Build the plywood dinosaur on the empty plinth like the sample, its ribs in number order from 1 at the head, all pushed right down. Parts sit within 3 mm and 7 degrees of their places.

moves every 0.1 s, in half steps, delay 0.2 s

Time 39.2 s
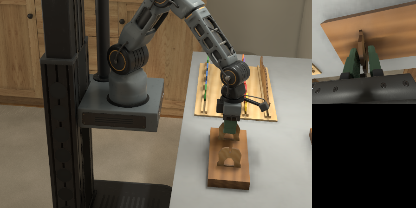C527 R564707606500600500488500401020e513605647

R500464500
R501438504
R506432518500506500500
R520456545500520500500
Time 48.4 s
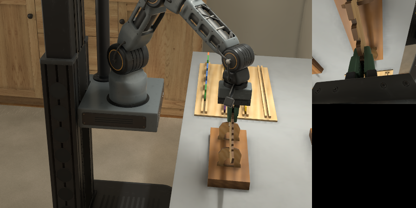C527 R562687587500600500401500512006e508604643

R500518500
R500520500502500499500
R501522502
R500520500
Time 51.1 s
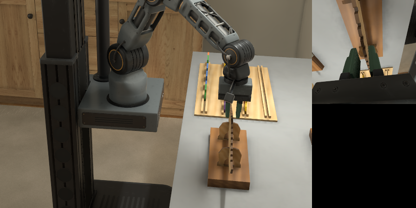C527 R563681589501600500401501512020e507603644

R526514603
R526516603
R527516604
R527516604
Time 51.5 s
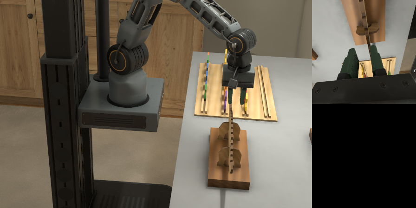C527 R568682611500600500401500512026e505599654

R527516604
R527516602
R527516602
R526516603
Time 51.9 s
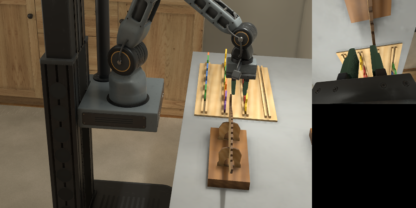C527 R574685633500600500401500512026e504597661

R526518603
R526518603
R528518603
R528518603
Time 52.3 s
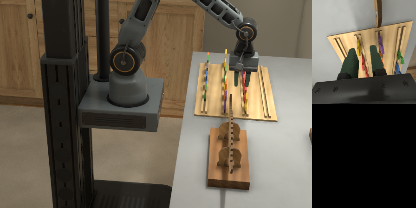C527 R580689658500600500401500512026e507598668

R527518604
R526518603
R527518604
R526516600501500502500
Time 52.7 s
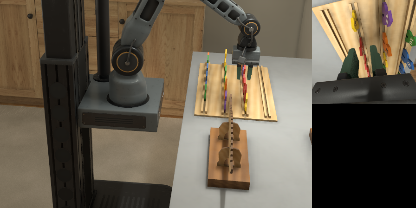C527 R586692680500600500401500512026e513600675

R525516596
R521514576
R512510551
R508506524
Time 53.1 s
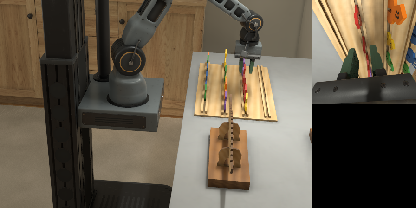C527 R591694698499600499401500512026e519603681

R503504508
hold
hold
R500516500502500499489
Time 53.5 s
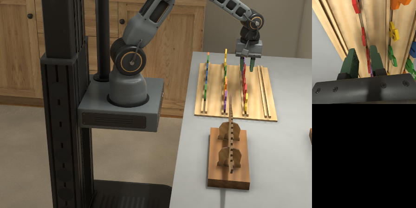C527 R592695703500600500401500512026e521605684

R500534500
R499548498
R499554498
R500548500
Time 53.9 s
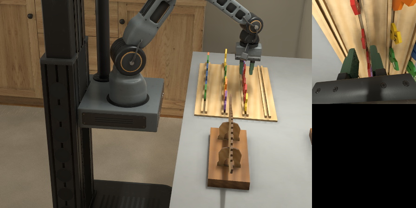C527 R592700703500600501401500512026e522606684

R502536499
R500522500
hold
R500502500
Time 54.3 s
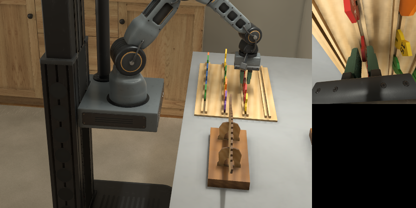C527 R592709703500600501401500512015e526609685

R500500500500500500485
hold
R500502500
hold
hold
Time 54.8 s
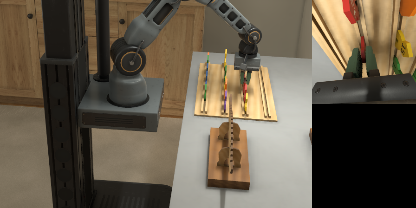C527 R592709703500600501401500512006e526609685

hold
R500500500
R500486500
R500464500
R499434498
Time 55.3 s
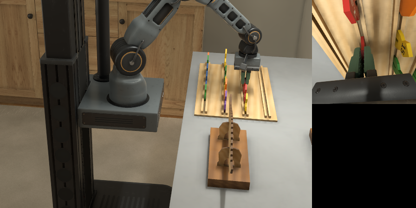C527 R592707703500600501401500512006e526609685

R499410498
R498398497
R497406492501498502500
R491434477501486502500
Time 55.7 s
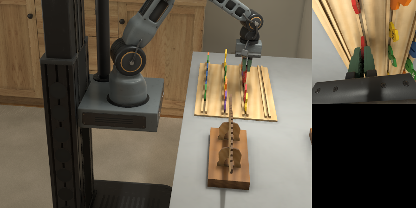C527 R592692703500600501401500512006e520605683

R483464460498474501500
R475484446498468501500
R474494437500464500500
R472496434500462500500
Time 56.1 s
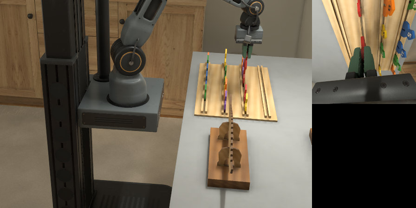C527 R589679697500600501400500499006e513601680

R472496434499462498500
R472496434499462498500
R472498434500462500500
R472498434498462501500
